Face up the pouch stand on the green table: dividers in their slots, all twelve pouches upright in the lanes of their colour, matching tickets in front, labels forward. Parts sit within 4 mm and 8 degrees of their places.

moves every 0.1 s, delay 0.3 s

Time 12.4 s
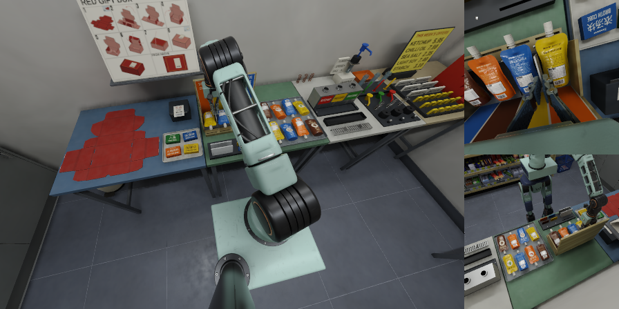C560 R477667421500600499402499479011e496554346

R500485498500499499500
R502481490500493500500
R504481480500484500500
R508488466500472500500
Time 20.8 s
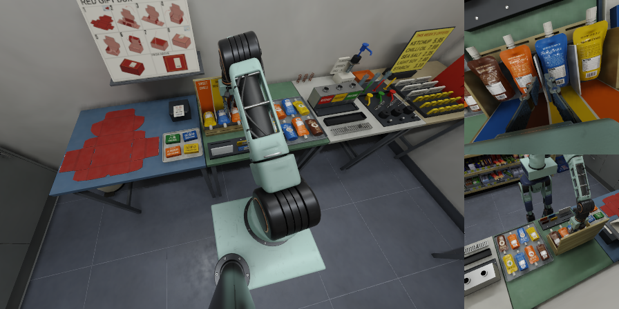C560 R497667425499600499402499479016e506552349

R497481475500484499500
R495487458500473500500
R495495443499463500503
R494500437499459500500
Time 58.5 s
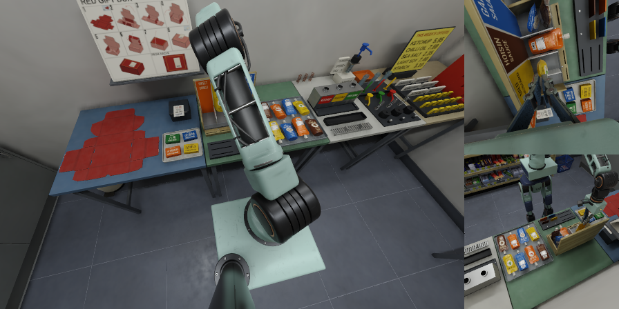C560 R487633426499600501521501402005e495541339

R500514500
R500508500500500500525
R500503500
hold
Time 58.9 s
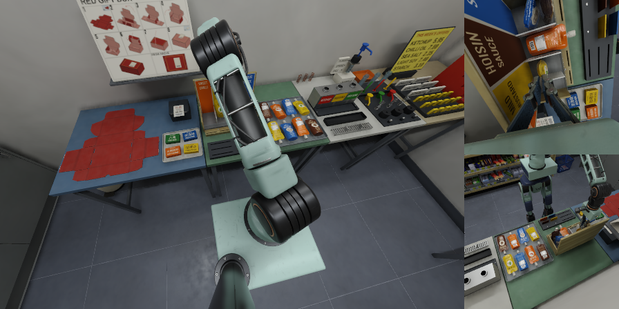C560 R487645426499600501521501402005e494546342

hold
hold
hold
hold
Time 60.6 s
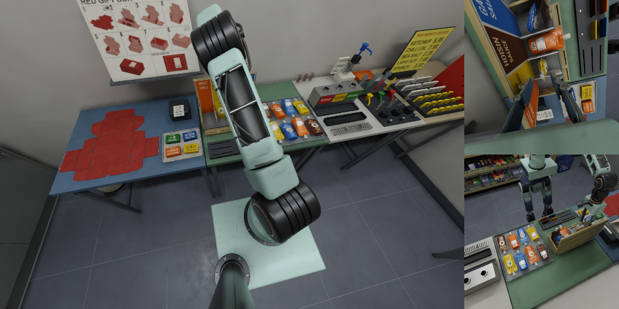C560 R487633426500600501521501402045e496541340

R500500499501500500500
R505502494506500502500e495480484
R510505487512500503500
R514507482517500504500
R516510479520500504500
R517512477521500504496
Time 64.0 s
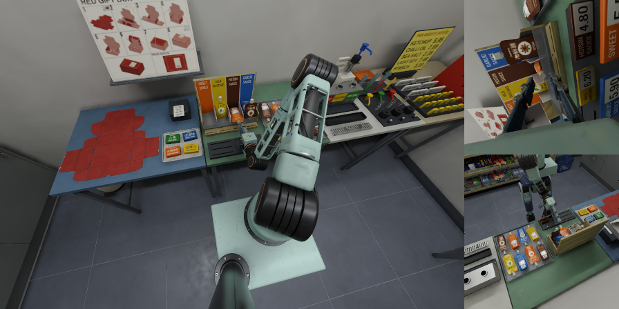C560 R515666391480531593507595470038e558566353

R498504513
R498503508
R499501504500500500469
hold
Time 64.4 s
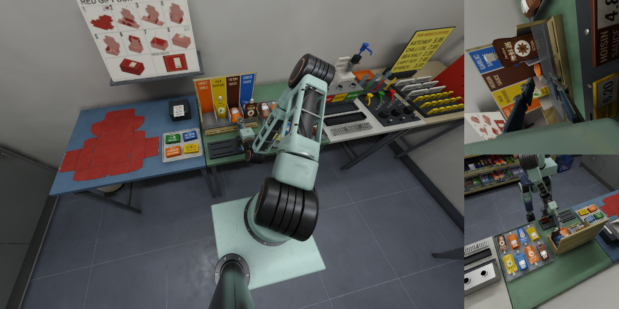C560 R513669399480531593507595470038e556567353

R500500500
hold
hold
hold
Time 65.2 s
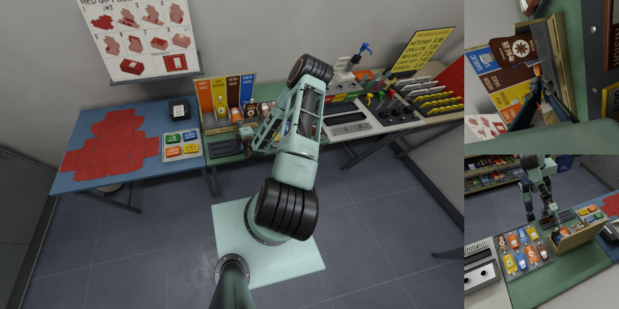C560 R512670402480531593507595470003e556567353

R503483487491500498500
R502479490486500497500e496442479
R501477495481500496500e490427468
R500478500478500495500e482425459
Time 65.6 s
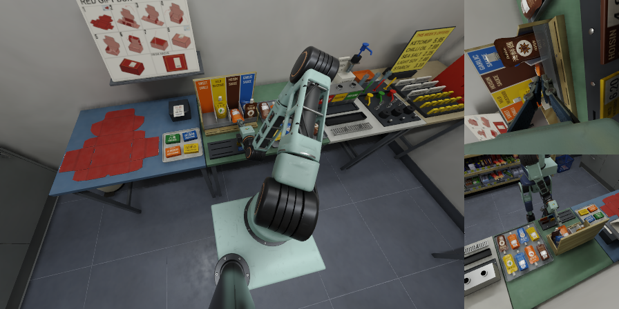C560 R513666398480536591508593465003e556562352

R499480504476500494500e476433455
R499480508475500494500e470444457
R498482509476500495500e463460466
R496484511478500496500
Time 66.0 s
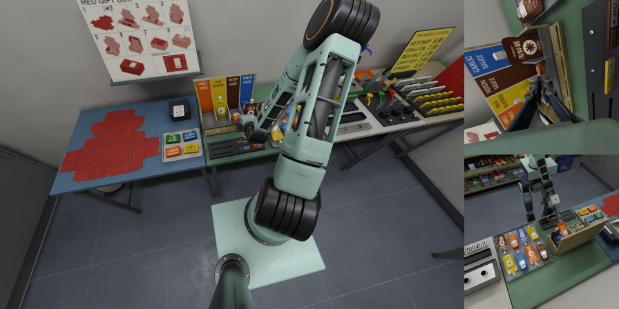C560 R514657397484562577514578439003e552533339

R495488511481500497500
R494489514482500497500
R494489518480500496500
R495490519479500495500e460517515
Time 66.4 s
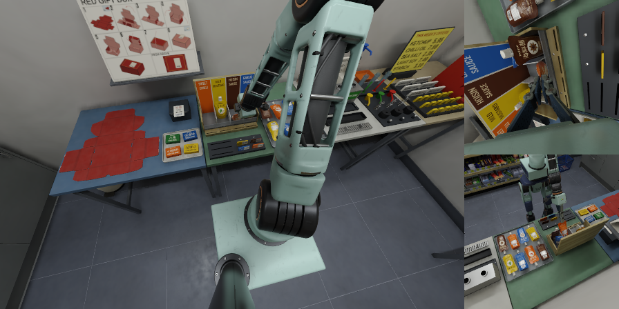C560 R513650402489585552519553417004e536515324

R497492520480500495500
R499494518483500495500
R497494516485500496500
R497490513488500497500
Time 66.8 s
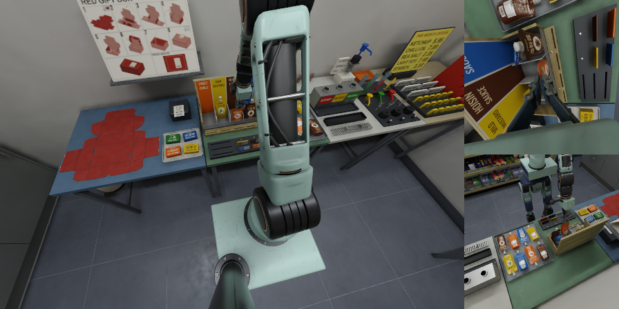C560 R511645410494597524521525405004e516517326

R498480509492500498500
R497471504496500499500
R494466500498500500500
R485470497
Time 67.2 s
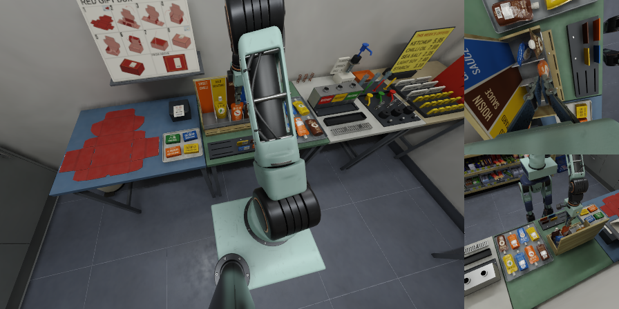C560 R510641417500600502522502402004e511529336

R469482494
R455492491501500500500
R449499489e476500490
R448501489e475503492
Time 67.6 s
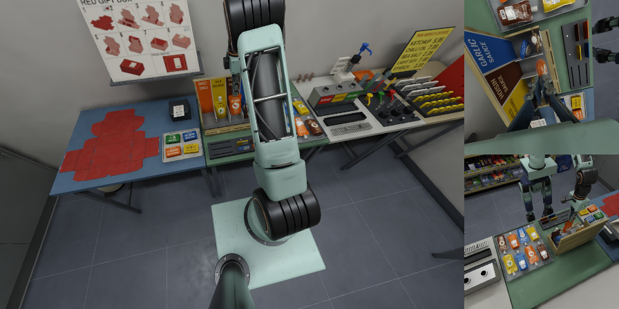C560 R504629417500600500522500402003e510528335

R447501491e477505494
R454501497501500501500e481509499
R463501508
R476500518
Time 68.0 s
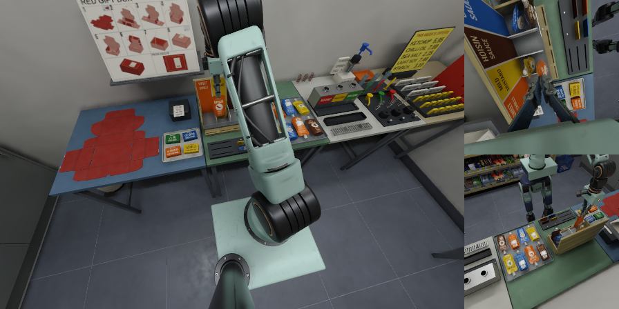C560 R482628412500600501521500402003e501527331

R488500521
R494500518
R497499510
R498499505
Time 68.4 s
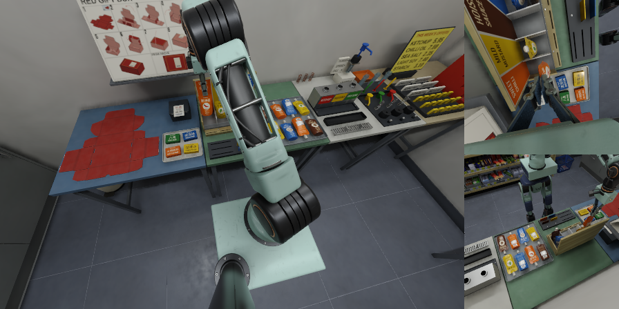C560 R468628417500600501521501402003e494534334

R500499502
hold
hold
hold
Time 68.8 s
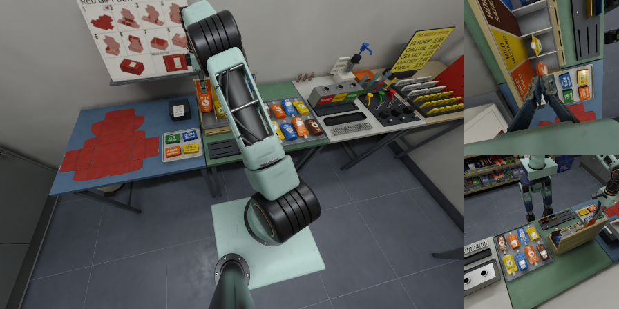C560 R467628421500600501521501402003e494540338

hold
hold
hold
hold
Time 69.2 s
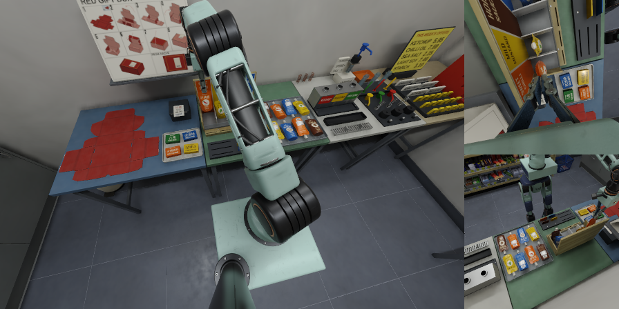C560 R467628421499600501521501402003e494540338

hold
hold
hold
hold
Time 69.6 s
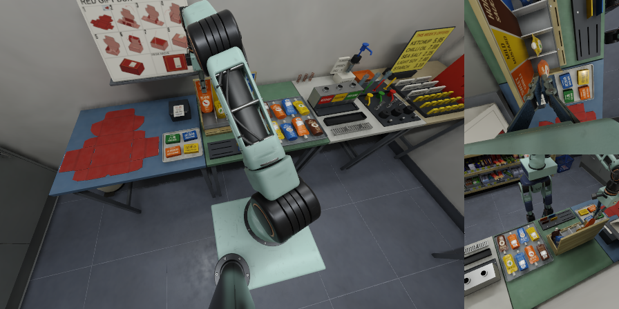C560 R467628421499600501521501402003e494540338

hold
hold
hold
hold
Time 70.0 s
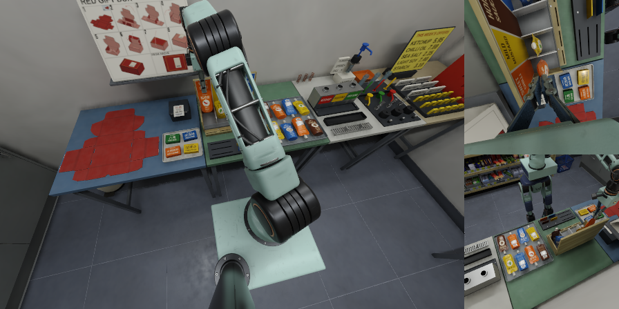C560 R467628421499600501521501402003e494540338

hold
hold
hold
hold
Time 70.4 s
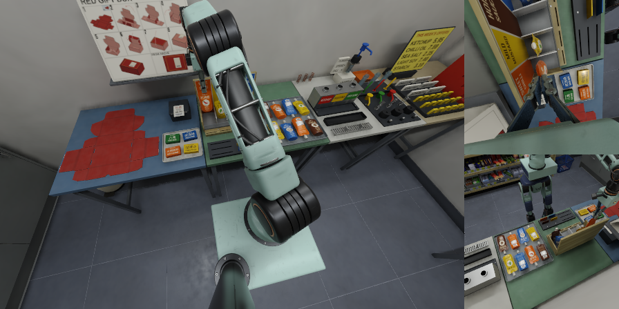C560 R467628421499600501521501402003e494540338

hold
hold
hold
hold
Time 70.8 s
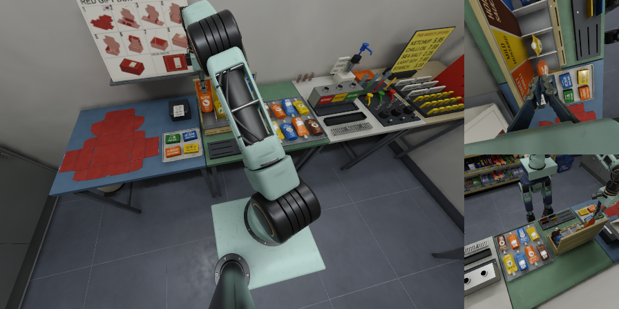C560 R467628421499600501521501402003e494540338

hold
hold
R500507501
R499516501
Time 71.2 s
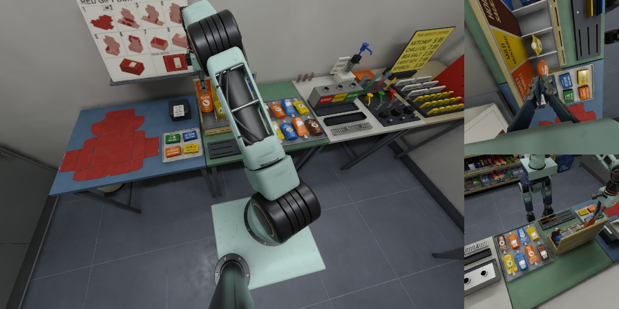C560 R467628421499600501521501402003e494540338

R499526501
R500532500
R501531500
R501524500
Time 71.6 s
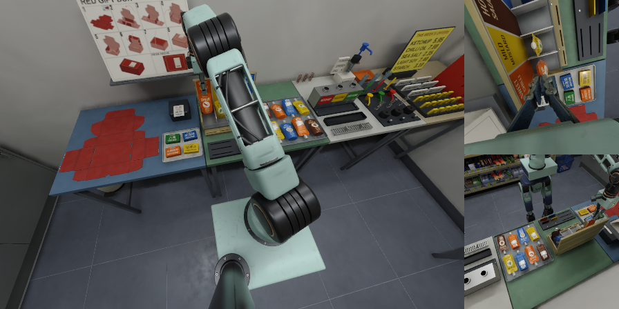C560 R467633421499600501521501402003e494541339

R500515500
R500509500500500500525
hold
hold
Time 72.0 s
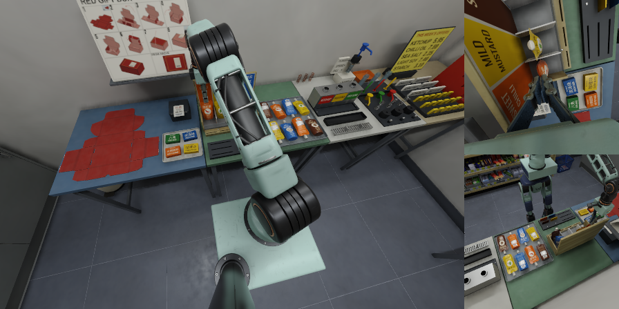C560 R467645421499600501521501402003e493546341

hold
hold
hold
hold
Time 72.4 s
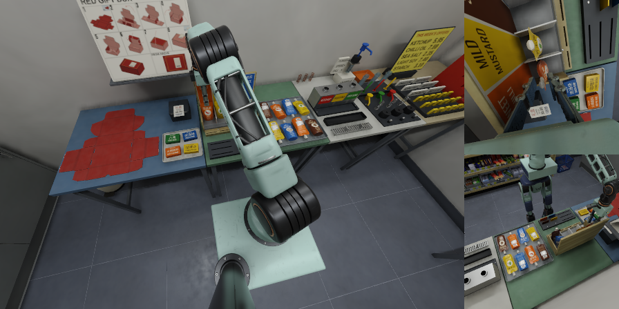C560 R467646421499600501521501402031e493547342

hold
R500495500
R500488500500500500508
R500478500
R500474500500500500512
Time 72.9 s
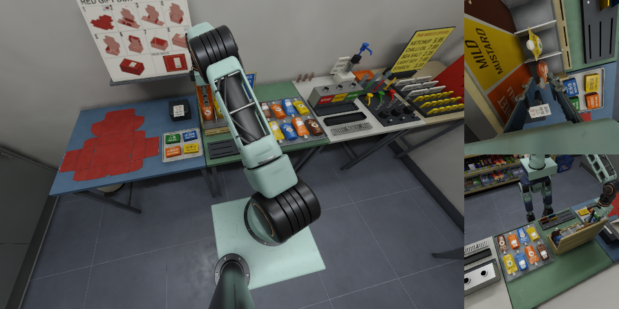C560 R467646421499600501521501402031e493547342

R500476500
R500483500
R499490500
hold
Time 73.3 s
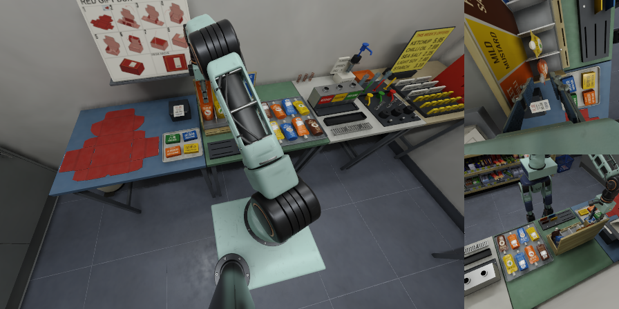C560 R467638421499600501521501402044e493544340

R500499500
hold
hold
hold
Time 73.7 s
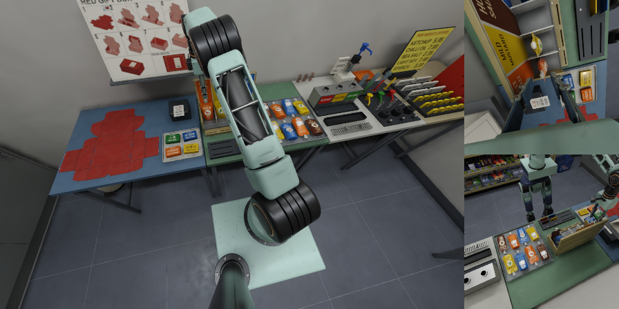C560 R467633421499600501521501402044e494542339

R509500500
R522500499
R539500499e513485497
R552500500
R559500500
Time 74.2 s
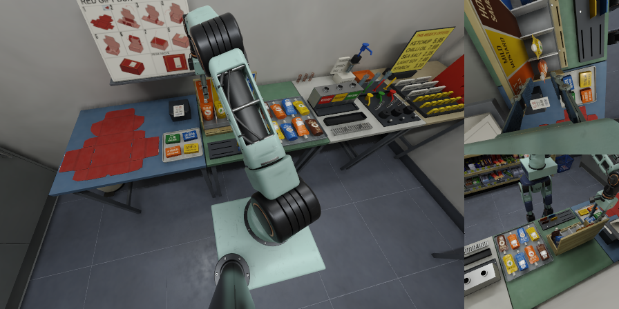C560 R470633421500600501521501402044e495541339

R561500500499500499497
R561500500
R561501500
R560500500
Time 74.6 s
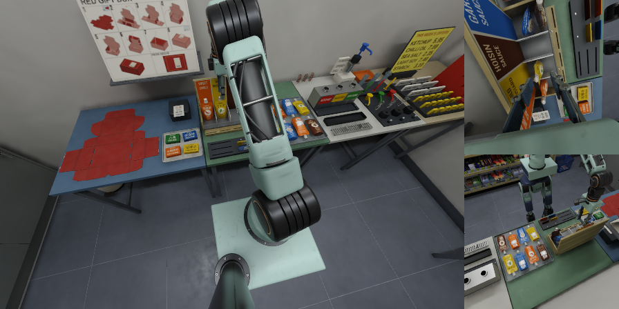C560 R492633421499600501521501402044e503534338

R555500499499500500500
R542500499e515500503
R526500500e507501502
R511500500
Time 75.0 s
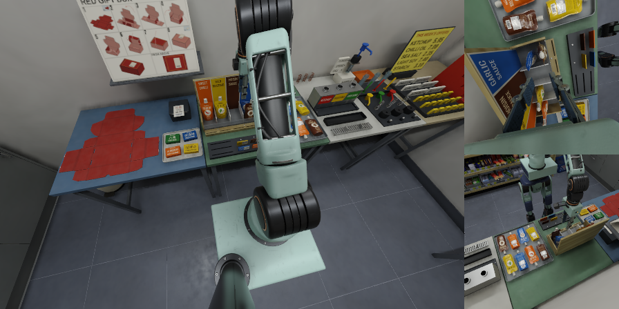C560 R519633421500600500522500402041e515531339

R505500500
hold
hold
R500500501
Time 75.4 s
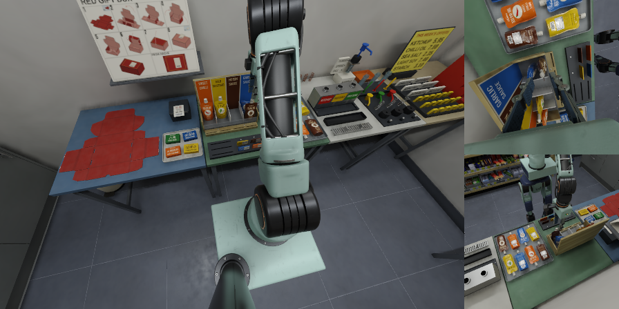C560 R529633421499600500522500402041e521531340

hold
R500500500500500500497
R500503499
R500507499500501500495
R500512499500503500500
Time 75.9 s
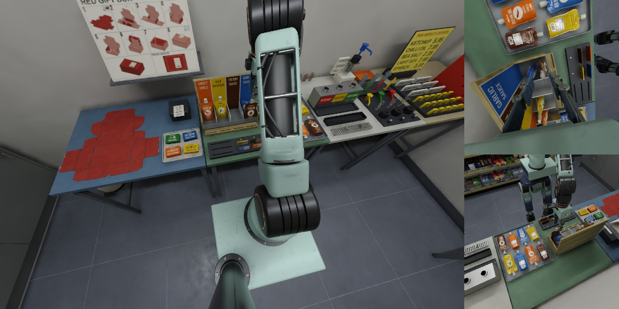C560 R529633421500600500522500402041e521531340

R499517499500503500500
R499520499
R499521499500501500500
R500517501
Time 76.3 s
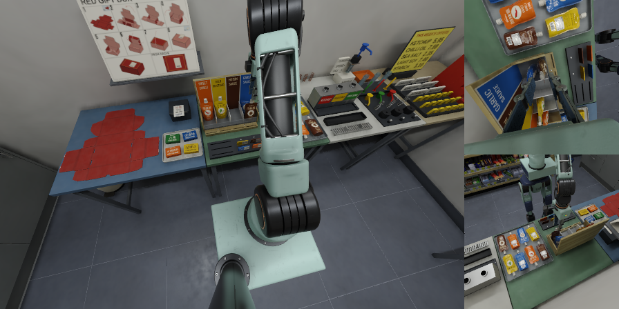C560 R529636421500600500519500402035e521531340

R501514500
R501508500
R500504500
hold
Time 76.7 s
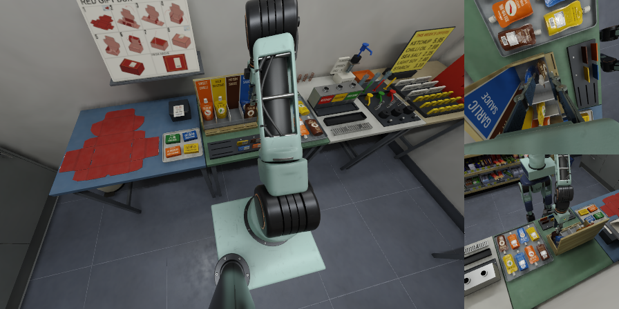C560 R529645420500600499518500402035e520535343

hold
R500500500500500500472
hold
hold
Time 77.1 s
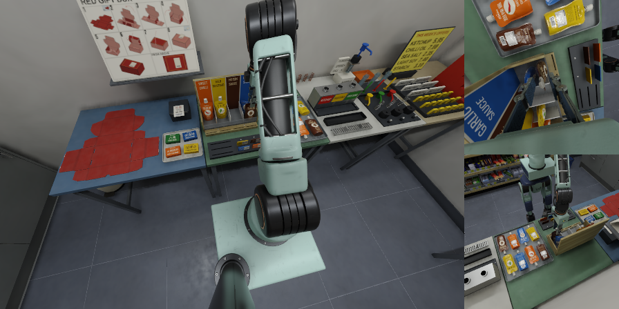C560 R529647420500600500518500402035e520536343

hold
hold
hold
R500499500
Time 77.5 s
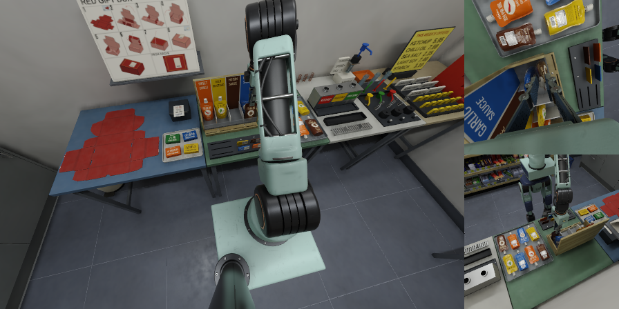C560 R529647420500600500518500402012e520536343

R500497500
R500493501500500500496
R500484501
R500475501
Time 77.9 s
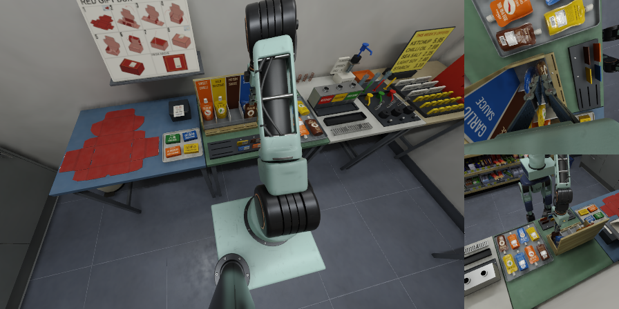C560 R529647420500600500518500402002e520536343

R499467501500500500509
R497464500
R487471497
R475481495500499500500
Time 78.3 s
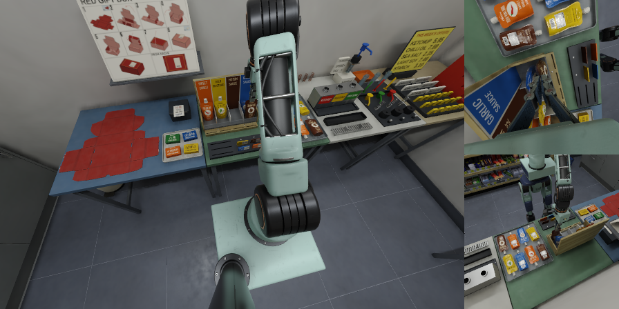C560 R529641421500600500518500402001e521533342

R463491495500498499500
R458498498501498500500
R465501509e483509504
R477501519501498501500
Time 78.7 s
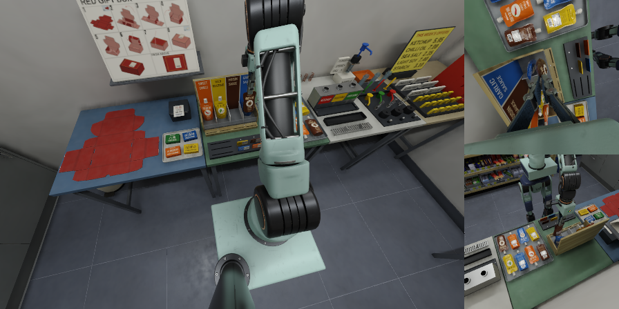C560 R523628420499600500518500402004e519528337

R487501521
R494500518
R498499512
R499500507
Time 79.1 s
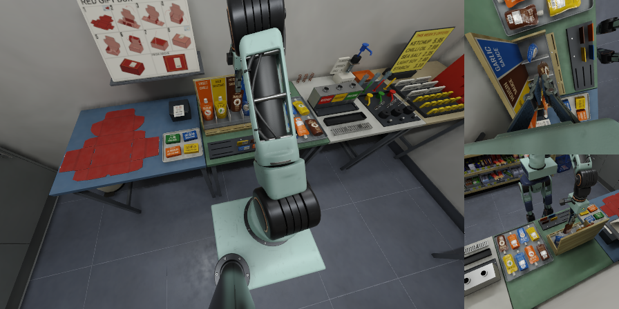C560 R509628423500600501521501402004e512531339

hold
hold
hold
hold
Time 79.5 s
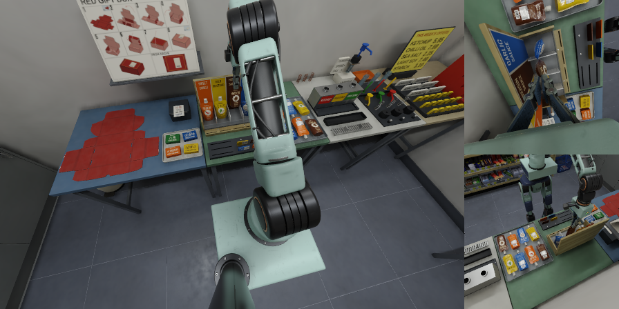C560 R507628429499600501521501402004e512537343

hold
hold
hold
hold
